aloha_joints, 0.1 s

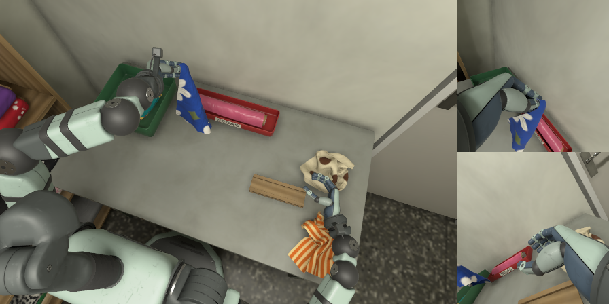R joints 150 116 47 102 32 -32 -23, 463 -410 166, 34 94 -1, 94 -34 -1, 39, tips 12 14 105, 18 66 105, 3 66 106, -10 65 102. L joints 156 3 64 78 75 -13 75, 562 31 407, 74 -49 -47, -39 -87 28, 0, tips 10 -36 105, 17 -42 105, 3 -41 106, -11 -39 102. Torso joints 591. Base. Camera 141 -262 957, 39 15 -91, 34 -94 -1
[2.731, 0.059, 1.121, 1.355, 1.309, -0.218, 1.306, 0.00, 0.010, -0.036, 0.105, 0.017, -0.042, 0.105, 0.003, -0.041, 0.106, -0.011, -0.039, 0.102, 2.610, 2.027, 0.825, 1.781, 0.556, -0.563, -0.400, 0.49, 0.012, 0.014, 0.105, 0.018, 0.066, 0.105, 0.003, 0.066, 0.106, -0.010, 0.065, 0.102, 0.591, 0.000, 0.000, 0.000]

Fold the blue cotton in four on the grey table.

[2.752, -0.044, 1.037, 1.255, 1.326, -0.335, 1.410, 0.00, 0.015, -0.055, 0.097, 0.016, -0.029, 0.100, 0.004, -0.037, 0.103, -0.011, -0.039, 0.102, 2.610, 2.029, 0.824, 1.781, 0.555, -0.563, -0.401, 0.49, 0.012, 0.014, 0.105, 0.018, 0.066, 0.105, 0.003, 0.066, 0.106, -0.010, 0.066, 0.102, 0.592, 0.000, 0.000, 0.000]
